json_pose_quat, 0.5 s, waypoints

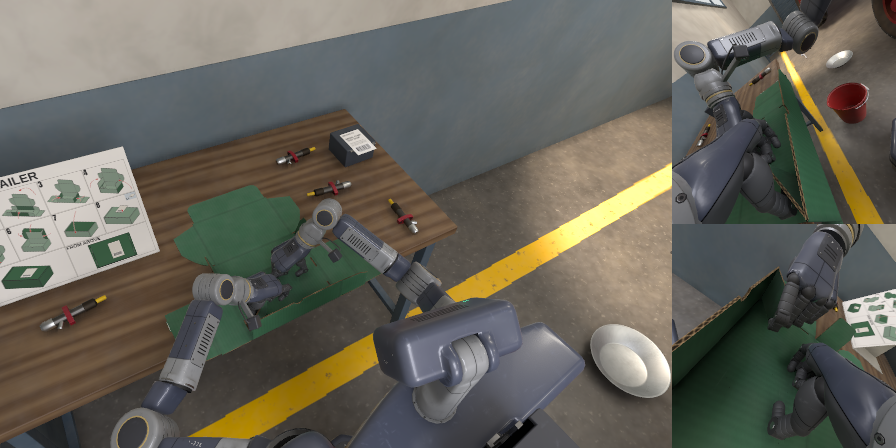R 553 -80 -1, 1 0 -100, 14 99 0, 30, tips 16 16 107, 16 78 107, 6 43 74, -10 40 66, -22 39 60. L 487 12 31, 1 -10 -99, -6 99 -10, 33, tips 12 -14 108, 16 -78 107, 6 -46 76, -10 -40 66, -22 -39 60. Base. Camera -49 333 1085, 48 -45 -75, -60 -79 9
{"right": {"position": [0.553, -0.080, -0.001], "rotation": [0.005, 0.072, 0.997, 0.001], "gripper": 0.030, "thumb": [0.016, 0.016, 0.107], "index": [0.016, 0.078, 0.107], "middle": [0.006, 0.043, 0.074], "ring": [-0.010, 0.040, 0.066], "little": [-0.022, 0.039, 0.060]}, "left": {"position": [0.487, 0.012, 0.031], "rotation": [0.005, -0.031, 0.998, -0.052], "gripper": 0.033, "thumb": [0.012, -0.014, 0.108], "index": [0.016, -0.078, 0.107], "middle": [0.006, -0.046, 0.076], "ring": [-0.010, -0.040, 0.066], "little": [-0.022, -0.039, 0.060]}, "base": [0.000, 0.000, 0.000]}

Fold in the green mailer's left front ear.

{"right": {"position": [0.551, -0.081, -0.012], "rotation": [0.000, 0.074, 0.997, 0.001], "gripper": 0.031, "thumb": [0.018, 0.014, 0.107], "index": [0.016, 0.077, 0.108], "little": [-0.021, 0.039, 0.059]}, "left": {"position": [0.483, 0.034, 0.067], "rotation": [0.006, -0.052, 0.993, -0.103], "gripper": 0.028, "thumb": [0.018, -0.018, 0.106], "middle": [0.006, -0.043, 0.074], "little": [-0.021, -0.039, 0.059]}}
